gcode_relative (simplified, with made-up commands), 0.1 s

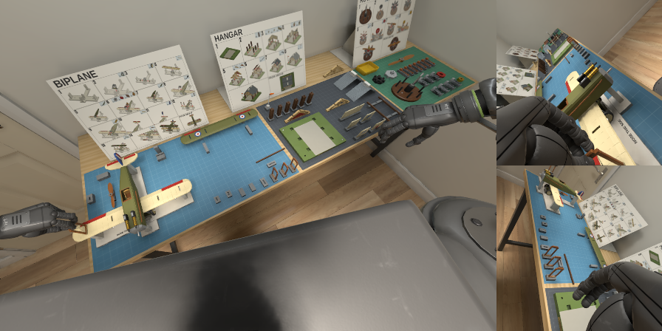R 300 -449 1046, 0 0 -100, 50 87 -1, 50, tips 13 8 104, 20 70 105, 5 70 105, -8 34 55, -18 33 50. L 296 431 933, 8 -5 -100, -30 95 -7, 2, tips 12 -31 105, 20 -46 106, 5 -47 105, -8 -36 47, -18 -35 42. Base. Head -12 62. Camera 114 -14 1424, 46 -10 -88, -22 -98 0

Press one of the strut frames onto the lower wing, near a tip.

T1 G91 G1 X0.0 Y0.0 Z0.0 A0.0 B0.0 C0.0 S50.3
T2 G91 G1 X-0.2 Y-1.9 Z6.9 A0.0 B0.0 C0.0 S5.2
T2 M100 (thumb) 0.0 2.0 -0.7
T2 M100 (index) -0.3 -2.0 0.0
T2 M100 (middle) 0.1 -2.2 0.1
